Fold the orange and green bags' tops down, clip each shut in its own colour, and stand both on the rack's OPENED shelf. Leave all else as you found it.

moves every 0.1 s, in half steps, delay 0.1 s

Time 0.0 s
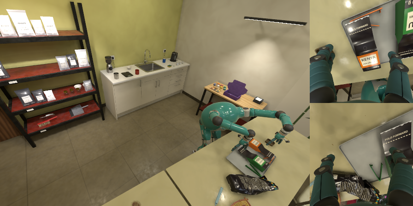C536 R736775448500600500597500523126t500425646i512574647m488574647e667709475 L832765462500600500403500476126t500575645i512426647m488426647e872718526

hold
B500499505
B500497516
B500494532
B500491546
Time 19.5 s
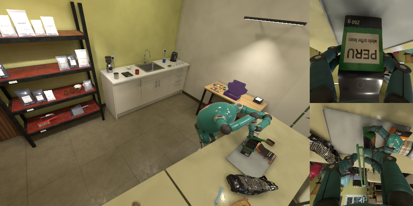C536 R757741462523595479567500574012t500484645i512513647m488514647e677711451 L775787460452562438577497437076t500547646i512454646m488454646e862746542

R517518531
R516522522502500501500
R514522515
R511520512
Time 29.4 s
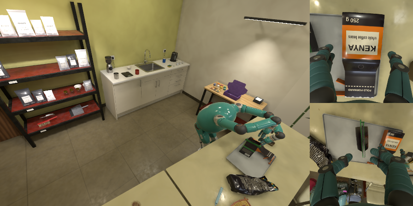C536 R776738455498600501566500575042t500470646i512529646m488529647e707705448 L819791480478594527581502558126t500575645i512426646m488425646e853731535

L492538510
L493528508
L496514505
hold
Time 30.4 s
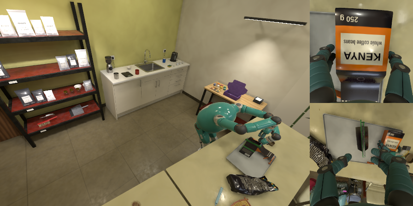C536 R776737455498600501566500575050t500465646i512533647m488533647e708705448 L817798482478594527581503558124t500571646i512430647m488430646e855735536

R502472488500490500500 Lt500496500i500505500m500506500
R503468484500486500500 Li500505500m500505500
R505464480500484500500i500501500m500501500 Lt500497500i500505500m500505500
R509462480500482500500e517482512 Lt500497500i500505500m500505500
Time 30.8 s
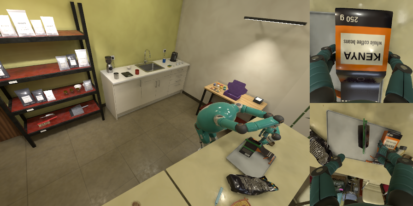C536 R776731452498600501559500580081t500450646i512549646m488549647e710704449 L817798482478594527581503558112t500566646i512437647m488437647e855735536

R512460479498480499500e516472520 Lt500497500i500505500m500505500
R513464479498478499500e517468525 Lt500497500i500505500m500505500
R517468481500478500500e521470524 Lt500497500i500505500m500505500
R521472482500478500500e526474524 Lt500500501i500501500m500501500
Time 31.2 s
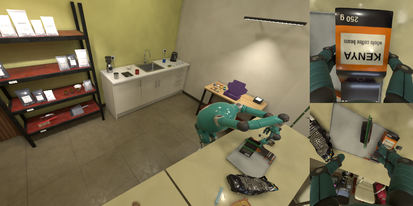C536 R779723448499600501547500588082t500450646i512549647m488549647e714698453 L817798482478594527581503558104t500563646i512442647m488442646e855735536

R523478482498476499500e528478522 Lt500494501i500504501m500504501
R525484483498476499500e529484520 Lt500488502i500507501m500508501
R526486486498478499500e532488517 Lt500485501i500510501m500511501
R528492486498478499500e535490516 Li500510501m500511501
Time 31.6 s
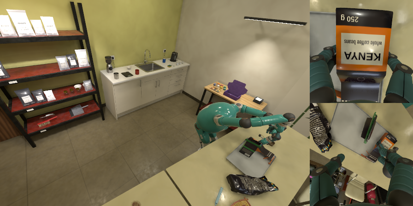C536 R784718444499600501530500595082t500450646i512549647m488549647e720694458 L817798482478594527581503558100t500561646i512443647m488443647e855735536

R530494485500478500500e538494517 Lt500486501i500513501m500514501
R532496486500478500500e541498516
R534502488500476500500e542502514 Li500512500
R534504488498476499500e542504514 Li500510500m500511500
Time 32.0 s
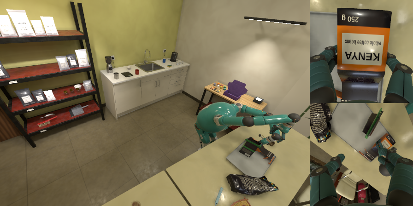C536 R790716441499600500514500599082t500450646i512549647m488549647e728692461 L817798482478594527581503558094t500558646i512447647m488447647e855735536

R534506488498478499500e542506514
R535512489500478500500e542512514
R537518489501478498500 Lt500485500i500511500m500512500
R535524489500480500500
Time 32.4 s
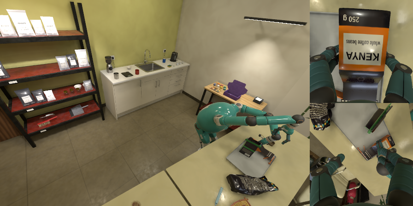C536 R798717438499600500496500600082t500450646i512549647m488549647e738694465 L817798482478594527581503558089t500556646i512449647m488449647e855735536

R533528490498480499500
R530534493498484499500 Li500511500m500512500
R525538496501486498500 L500496500
R522542499501490498500 L500476500
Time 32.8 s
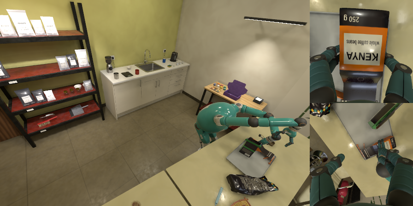C536 R805723436499600499482501598082t500450646i512549647m488549647e745698465 L817798482478594527581503558085t500553646i512451647m488451647e855735536

R519542500500492500500 L506454502498502499500
R515542501500494500500 L522438510493506496500t500486499i500512499m500513499
R515544501500496500500 L538432519487512489500
R515544501500496500500 L556430528479516487500
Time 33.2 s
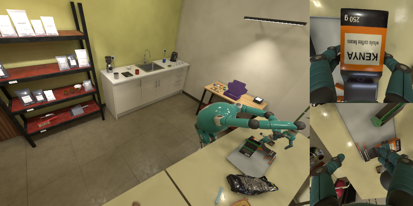C536 R809733436500600500475500597082t500450646i512549647m488549647e745701462 L819790483480595525583503556082t500552646i512452647m488452647e856731539

R514544503500496500500 L564436530474520485500
R514544503500496500500 L558448528470524483500
R512546502501496498500 L543462523465526484500
R513544500501496498500 L527476513465526486500e527484568
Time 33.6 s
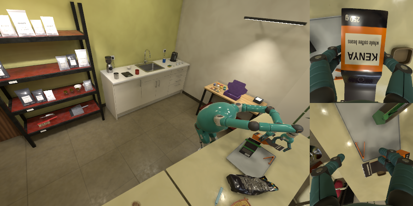C536 R813743437499600500472500596082t500450646i512549647m488549647e745705460 L832777488494599508590502543080t500551645i512454647m488454647e863722553

R513544500500496500500 L515486507464528488500e522488565
R514544503500494500500 L505496504461528489500
R514544503 L503500503461526491500
R512544502500496500500 L502500501462526493500
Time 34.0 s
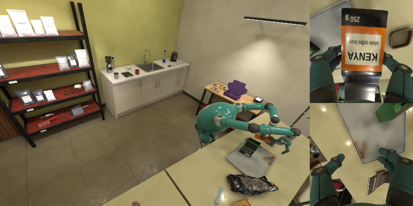C536 R815753437500600500469500595082t500450646i512549647m488549647e745709457 L836774490503598480597502522079t500550645i512454647m488455647e869719568

R513544500500496500500 L503500499461528495500
R513546500500494500500 L502502501460528499500
R514544503 L502502501460528501500
R514544503500496500500 L502502501461528504500
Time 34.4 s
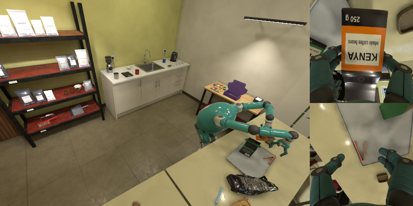C536 R818762437500600500465500594082t500450646i512549647m488549647e747713456 L836774489500588452600501501079t500550645i512455647m488455647e873724583

R514544503500496500500 L503502499461528504500
R514546503500496500500 L499502497460526505500
R513544500500496500500 L492504493461526508500
R511542499501496498500 L479510487463526511500
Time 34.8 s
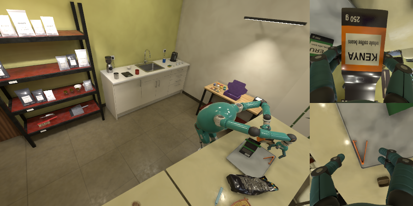C536 R821772438500600500463500593082t500450646i512549647m488549647e749718455 L837774488486569429598500480078t500550645i512455647m488455647e875730598

R510538501501496498500e507512498 L467518478464526513500
R510534501500496500500 L449524470468524512500
R510528501 L438526464473520512500
R506522500500498500500 L443524468477516511500
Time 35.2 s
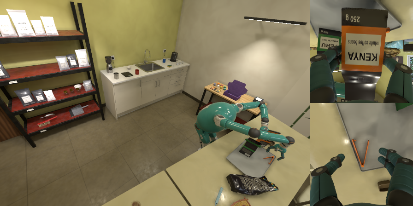C536 R824781438500600500460500592082t500450646i512549647m488549647e751721455 L829777483467547418593500462078t500550645i512455647m488455647e876737600

R504514499 L455518476482512509500
R502508501 L475510487
L493502496497502501500
hold
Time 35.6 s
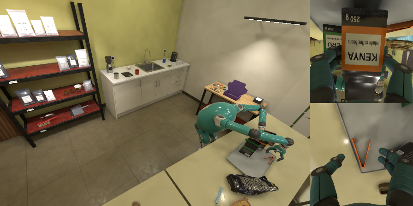C536 R825784438500600500459500591082t500450646i512549647m488549647e752723455 L819782478457535417589500454078t500550645i512455647m488455647e878749593

hold
R494524504 L499510504
R489546507498500499500 L496520505500502500500
R490552505 L497522503e499504496
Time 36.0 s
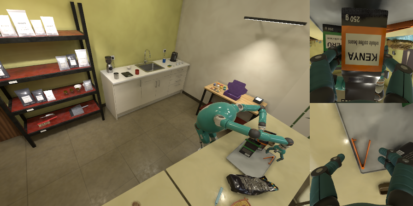C536 R825786438500600500459500591082t500450646i512549647m488549647e752724454 L819782478456534417589500453078t500550645i512455647m488455647e878749593

R495546502 L497518501e499506496
R499542502 L499516502e499512497
R500532500 L500514500e500514500
R500524500 L500508500e500508500
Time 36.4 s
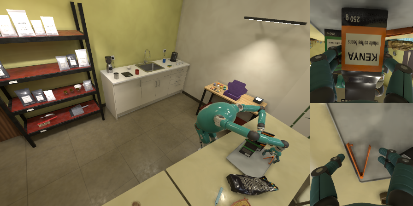C536 R823797439500600499459501591082t500450646i512549647m488549647e750728452 L819787479456534417588500453078t500550645i512455647m488455647e878751592

R499518502 Le500506500
R498510506 Lt500487500
R494502511
R493498515 L500506500503500499500
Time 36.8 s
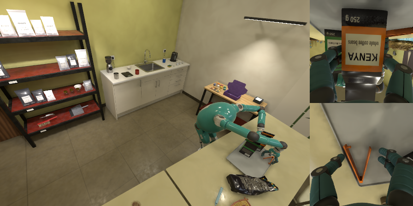C536 R823801439500600499459501591082t500450646i512549647m488549647e750729451 L819787479455534417588500453078t500550645i512455647m488455646e878752593

R492500516
R495506509
R499508502
R501508498
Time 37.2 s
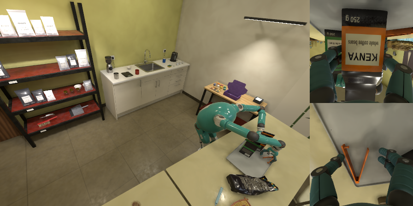C536 R822801442500600499459501591082t500450646i512549647m488549647e749728450 L819787479455534417588500452078t500550645i512455647m488455646e878751593

hold
R500500500
hold
hold
Rt500505500i500496500m500496500
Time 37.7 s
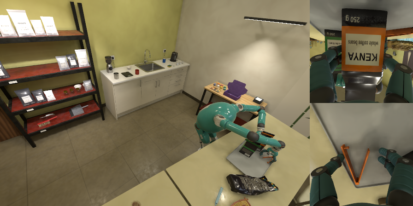C536 R822802442500600499459501591082t500450646i512549647m488549647e749729450 L819787479455534417588500452078t500550645i512455647m488455646e878751593

Rt500512500i500488500m500488500
Ri500488500m500488500
Rt500508500i500488500m500488500
Rt500509500i500488500m500488500
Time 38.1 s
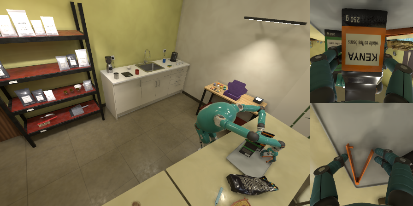C536 R822802442500600499459501591061t500460646i512539647m488539647e749729450 L819787479455534417588500452078t500550645i512455647m488455646e878751593

Rt500511500i500488500m500488500
Rt500512500i500488500m500488500
Rt500513500i500488500m500488500
Rt500504499i500498500m500498500
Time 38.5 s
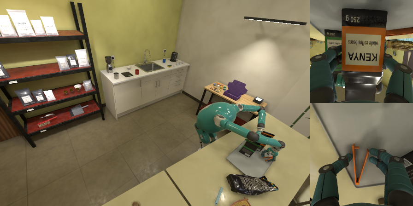C536 R822802442500600499459501591036t500472646i512525647m488525647e749729450 L819787479455534417588500452078t500550645i512455647m488455646e878751593

Rt500507498i500495499m500495499
Rt500502500i500499500m500499500
Rt500505499i500496499m500496499
Rt500502500i500498500m500498500
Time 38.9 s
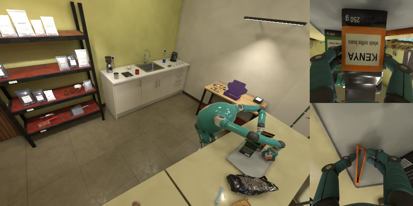C536 R822802442500600499459501591025t500479645i512521646m488520646e749729450 L819787479455534417588500452078t500550645i512455647m488455646e878751593

hold
Rt500500501
Rt500502500i500498500m500498500
Rt500499500i500501500m500501500
Rt500503499i500498499m500498499
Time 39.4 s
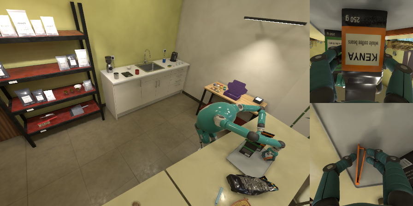C536 R822802442500600499459501591021t500481645i512519646m488518646e749729450 L819787479455534417588500452078t500550645i512455647m488455646e878751593

Rt500505498i500496499m500496499
Rt500504500i500496500m500496500
Rt500498501i500502501m500497501
Rm500497501
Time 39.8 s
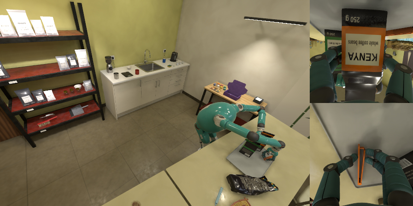C536 R822802442500600499459501591015t500484644i512517646m488515646e749729450 L819787479455534417588500452078t500550645i512455647m488455646e878751593

Rm500496500
Rm500495500
Rm500495500
Rt500503499i500498499m500499499
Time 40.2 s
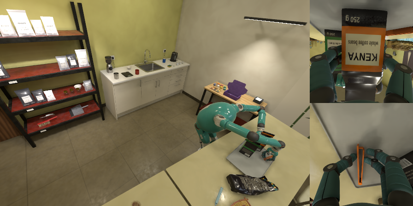C536 R822802442500600499459501591018t500481645i512519647m488512647e749729450 L819787479455534417588500452078t500550645i512455647m488455646e878751593

Rt500507498i500495499m500497498
hold
Ri500496499m500496498
Rm500494498
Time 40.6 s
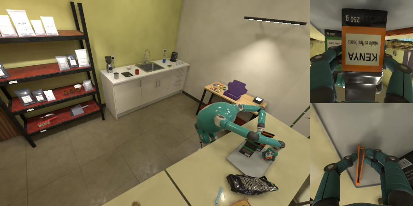C536 R822802442500600499459501591014t500483645i512517646m488512646e749729450 L819787479455534417588500452078t500550645i512455647m488455646e878751593

Ri500497499
hold
hold
R500476500
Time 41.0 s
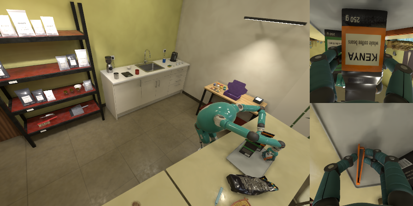C536 R822802442500600499459501591013t500483645i512516646m488511646e749729450 L819787479455534417588500452078t500550645i512455647m488455646e878751593

R497450501
R490428503501502498500
R480418508501504498500
R471408511501508498500
